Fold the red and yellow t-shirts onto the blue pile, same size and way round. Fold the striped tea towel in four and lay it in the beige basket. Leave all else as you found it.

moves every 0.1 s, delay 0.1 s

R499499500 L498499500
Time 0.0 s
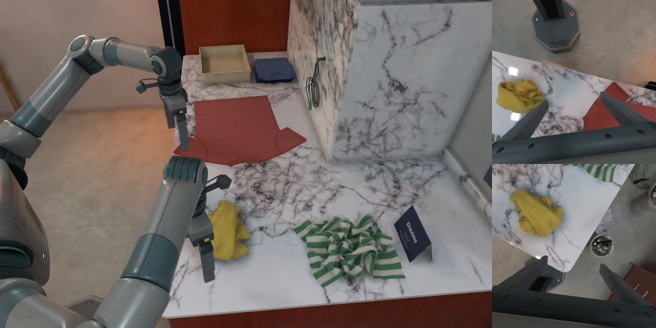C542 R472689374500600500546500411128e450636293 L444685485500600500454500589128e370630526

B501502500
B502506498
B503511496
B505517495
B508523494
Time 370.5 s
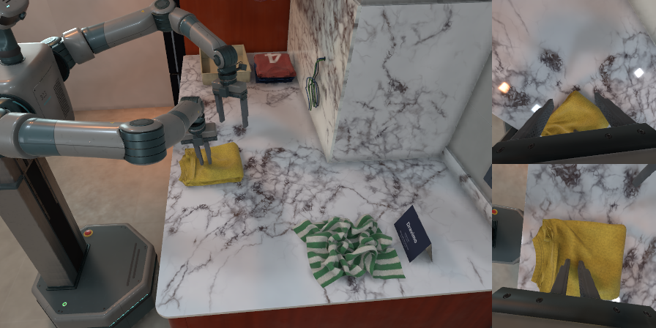C542 R461733509510599511599490507020e436639422 L490711542509599490581487443100e421627603

R489505499 L524507484504518498500
R484502499 L521507484504516498500
R478501498 L517507484504515498500
R476500497 L515508484503514498500
R474500497e499497496 L512508483503515498500
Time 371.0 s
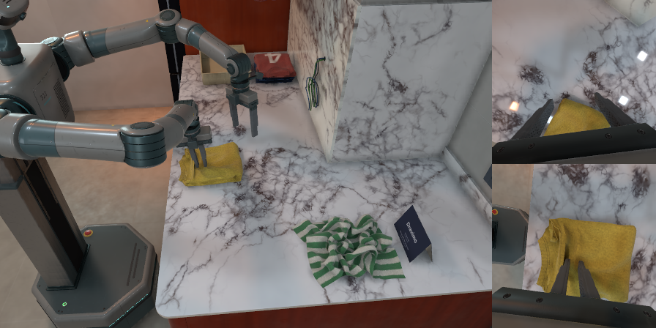C542 R454735508510599511599489507020e436640421 L500715535508599494564490424100e426633590

R473500497 L510509483503515498500
R472500498 L508509483504516498500
R472499498 L507510483504517498500e507510470
R475498497 L504511482504517499500
R479495494 L503513481504518499500
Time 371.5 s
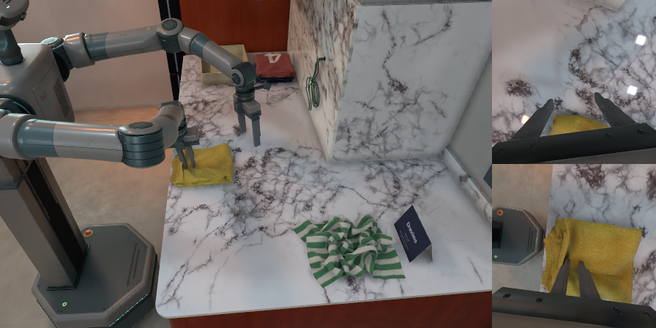C542 R443735507510599511599489507020e436639420 L504720528509600497543493410100e429637579

R485484487 L501514479504518498500
R489473479 L501515478504518498500
R492468471502500500500 L499515481503515498500
R494468466503500500500 L499516486503512499500
R496472461505499499500e478486447 L498515490502508499500
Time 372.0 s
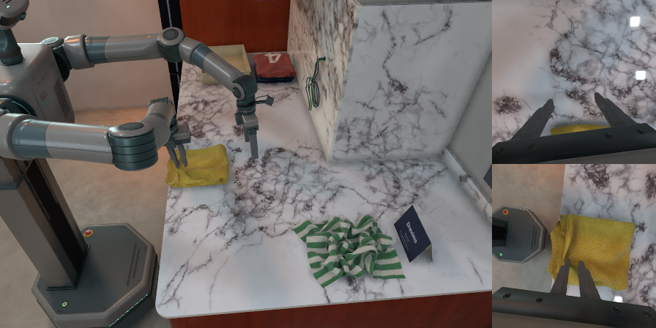C542 R439725497510599513599489506020e432633408 L505726519510600500520498402100e431642570

R497473457506499499500 L498516492501506500500
R497476451507499499500 L497515495501504499500
R498478449507499499500 L496515496501504499500
R499482453506499499500 L496511498501503499500
R499486463505499499500 L496509499
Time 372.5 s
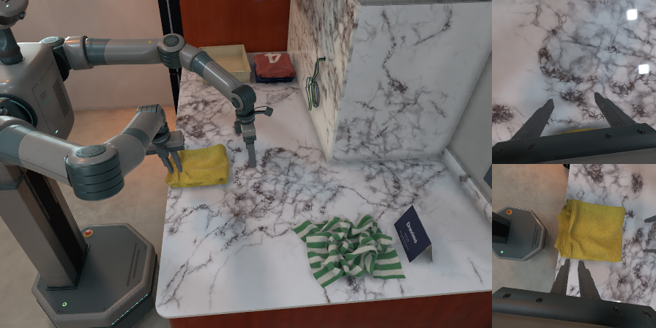C542 R439715477512597523599486507020e417630380 L504733517510599501513500401100e431646567

R499492478 L497505500500501500500
R499496490 L498502502500501500500
L499500502
hold
hold
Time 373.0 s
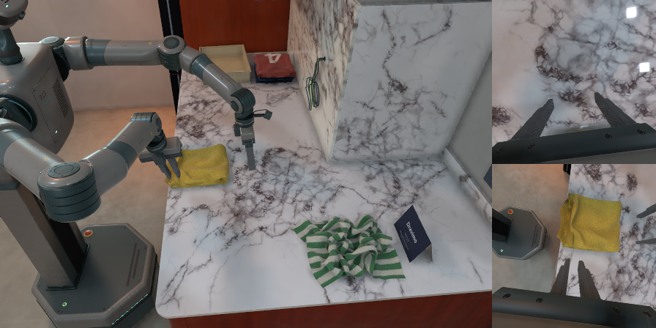C542 R439714471512596525599486507020e412631373 L504735517510599501512500401100e431647567

hold
hold
hold
R499499502 L498498502
hold
hold
